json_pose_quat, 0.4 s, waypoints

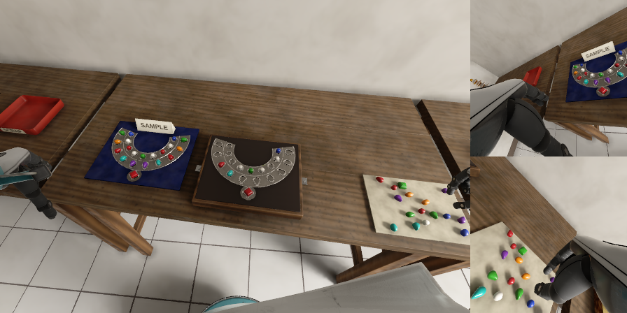R 257 -598 88, 1 0 -100, 96 -29 1, 10, tips 15 29 125, 15 65 126, 7 44 74. L 412 302 199, 2 1 -100, -94 -34 -2, 96, tips 15 12 123, 21 -106 124, 4 -106 125. Base. Head -12 53. Camera 121 -15 594, 59 -13 -80, -21 -98 0
{"right": {"position": [0.257, -0.598, 0.088], "rotation": [0.005, 0.804, 0.594, 0.005], "gripper": 0.010, "thumb": [0.015, 0.029, 0.125], "index": [0.015, 0.065, 0.126], "middle": [0.007, 0.044, 0.074]}, "left": {"position": [0.412, 0.302, 0.199], "rotation": [0.008, -0.818, 0.575, -0.005], "gripper": 0.096, "thumb": [0.015, 0.012, 0.123], "index": [0.021, -0.106, 0.124], "middle": [0.004, -0.106, 0.125]}, "base": [0.000, 0.000, 0.000], "head": [-0.211, 0.925]}

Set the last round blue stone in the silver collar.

{"right": {"position": [0.234, -0.621, 0.062], "rotation": [0.004, 0.818, 0.575, 0.002], "middle": [0.007, 0.044, 0.073]}}
